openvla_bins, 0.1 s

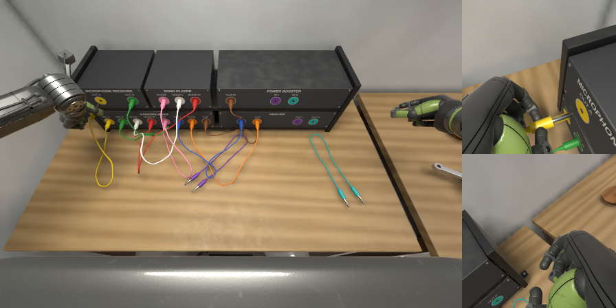R 430 -118 516, -51 -12 85, 81 -38 44, 14, tips 17 26 106, 17 67 108, 6 43 74, -10 40 66, -22 39 59. L -440 -124 636, 16 7 99, 98 -10 -15, 2, tips 18 -33 107, 19 -55 109, 7 -45 62, -10 -43 56, -22 -43 51. Base. Head 0 58. Camera 639, 0 -52 -85

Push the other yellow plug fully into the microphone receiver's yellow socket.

128 128 128 128 128 128 38 128 128 128 128 128 128 128 128 128 128 128 128 128 128 128 128 127 129 128 128 128 0 128 128 128 128 128 128 128 128 128 128 128 128 128 128 128 128 128 128 128 128
